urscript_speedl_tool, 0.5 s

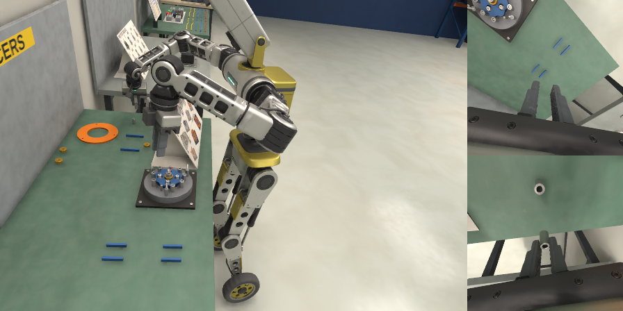R -402 739 1456, -7 94 34, -98 0 -19, 15. L -138 471 682, -10 99 -6, 52 0 -85, 20. Base. Camera 824, 7 56 82, 99 -12 0

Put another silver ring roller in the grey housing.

speedl(in_tool([0.029, 0.046, -0.231, -0.06, 0.01, -0.18]), a=5) # right
rq_move(255) # right
speedl(in_tool([0.000, 0.000, 0.000, 0.00, 0.00, 0.00]), a=5) # left
rq_move(208) # left
set_base([0.000, 0.000, 0.000])
